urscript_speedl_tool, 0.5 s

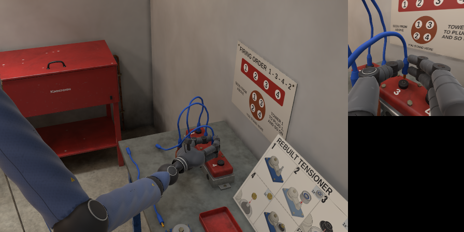R 153 865 1169, 65 0 76, 76 -6 -65, 7, tips 0 -16 176, 15 12 178, -15 14 179. Base. Camera 1865, 0 54 84, 100 -1 0

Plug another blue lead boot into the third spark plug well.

speedl(in_tool([-0.037, -0.001, 0.000, 0.00, -0.04, 0.06]), a=5)
rq_move(255)
set_thumb([0.000, 0.000, 0.000])
set_index([0.000, 0.000, 0.000])
set_middle([0.000, 0.000, 0.000])
set_base([0.000, 0.000, 0.000])
